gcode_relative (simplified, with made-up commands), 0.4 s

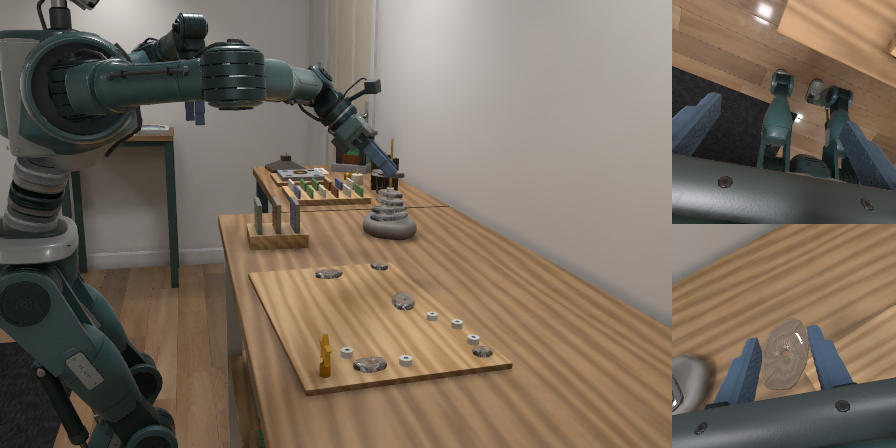R 579 -320 194, 62 -34 -71, -47 -88 1, 43. L 309 170 251, 0 0 -100, 0 -100 0, 110. Base. Camera 19 -1359 387, 39 89 -25, 92 -39 2

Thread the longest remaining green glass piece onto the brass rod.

T1 G91 G1 X40.8 Y81.3 Z31.8 A0.1 B0.4 C16.5 S31.2
